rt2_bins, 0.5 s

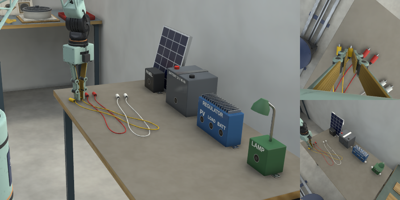R 541 552 827, 0 0 -100, 90 43 0, 14. Camera -2 -1384 1552, 40 85 -35, 91 -41 3

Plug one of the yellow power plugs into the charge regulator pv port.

0 152 89 165 128 128 88 255
